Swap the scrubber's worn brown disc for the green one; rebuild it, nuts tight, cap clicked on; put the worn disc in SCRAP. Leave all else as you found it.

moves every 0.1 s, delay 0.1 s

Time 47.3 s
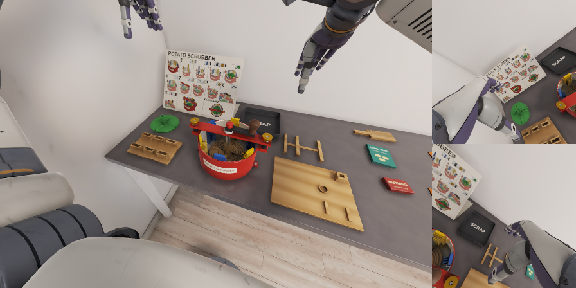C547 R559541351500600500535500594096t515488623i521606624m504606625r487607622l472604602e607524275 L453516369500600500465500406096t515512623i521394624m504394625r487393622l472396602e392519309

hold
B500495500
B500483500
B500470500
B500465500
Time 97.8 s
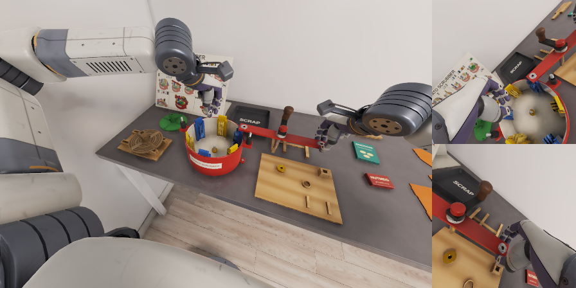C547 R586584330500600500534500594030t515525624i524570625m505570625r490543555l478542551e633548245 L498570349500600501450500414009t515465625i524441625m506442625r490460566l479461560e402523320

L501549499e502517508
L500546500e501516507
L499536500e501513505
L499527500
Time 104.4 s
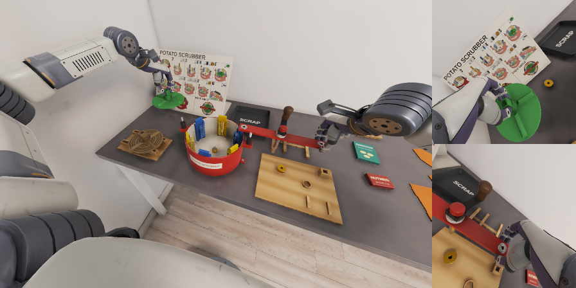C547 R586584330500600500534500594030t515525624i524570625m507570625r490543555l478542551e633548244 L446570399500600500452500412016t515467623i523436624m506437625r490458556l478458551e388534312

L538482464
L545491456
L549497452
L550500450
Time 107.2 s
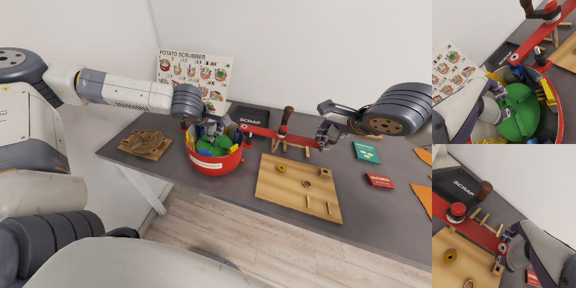C547 R586584330500600500533500594030t515525624i523570625m505570625r490543555l478542551e633548244 L498595348500600500449500414016t515467623i523436624m506437625r490458556l478458551e403530323

L500510500
L500510500
L500508500
L500506499
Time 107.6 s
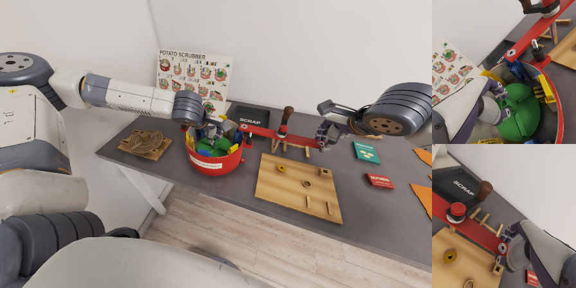C547 R586584330500600500533500594030t515525624i523570625m505570625r490543555l478542551e633548244 L498599348500600500448500415016t515467623i523436624m506437625r490458556l478458551e403532324

L500503500
hold
hold
hold
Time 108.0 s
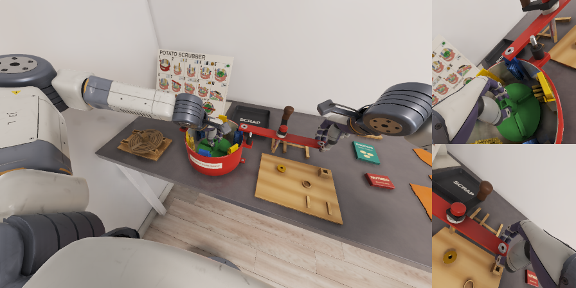C547 R586584330500600500533500594030t515525624i523570625m505570625r490543555l478542551e633548244 L498600348500600500448500415016t515467623i523436624m506437625r490458556l478458551e403533324

Lt500495499i500502500m500503499
Lt499500500i500501500m500501500
Lt500502500i500498500m500498500
Lt500504500i500496500m500496500
Lt500507500i500493500m500493500r500501502l500501501
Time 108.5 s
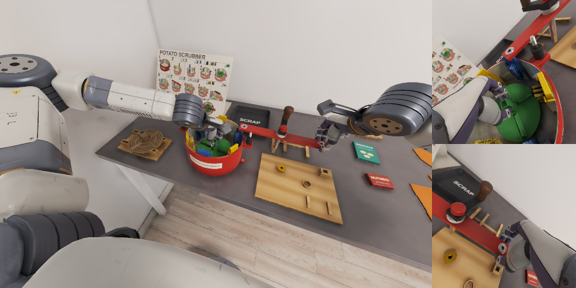C547 R586584330500600500533500594030t515525624i523570625m505570625r490543555l478542551e633548244 L498600348500600500448500415018t515469624i523436625m506436625r490458556l478458551e403533324

Lt500507500i500495500r501503503l500500503
Lr500501506l500501504
Lr500501504
L500493499t500509501i500492501m500493501r500500503l501502505
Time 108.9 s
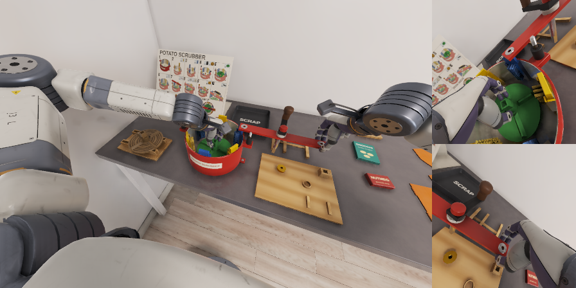C547 R586584330500600500533500594030t515525624i523570625m505570625r490543555l478542551e633548245 L498600348500600500448500415032t515476624i523430625m506429625r490460559l478459554e403533324

L500479499r500500502
L500462500m500494500r500500502e495481492
L500448500r500500502l500500502
Rt502526491m500487495 L505446501500499500500r500500502
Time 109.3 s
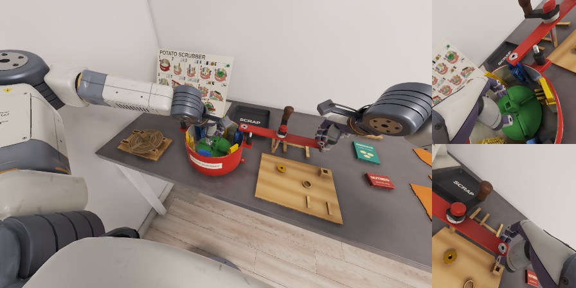C547 R586584330500600500533500594030t515525624i523570625m505570625r490543555l478542551e633548244 L498593348500600500448500415047t515484625i523422626m506423626r490460563l479461558e403530323

L514452502500498500500r500500502
L528467504500495500500e531475508
L542481506500491500500e548474515
L551493507500488500500e560478518
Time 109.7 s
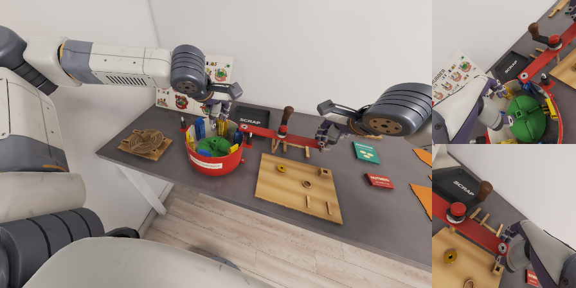C547 R586584330500600500533500594030t515525624i523570625m506570625r490543555l478542551e633548245 L503575349500600500451500413048t515485625i523422626m506422625r490460566l478461560e408521322

L553499507500488500500e563484516
L543509506500491500500t501496500i500502500m500502500
L527521504500494500500t501488498i500506499m500505499r500499498l501500498
L512528502t500496500i500502500m500502500r500499500l501500500
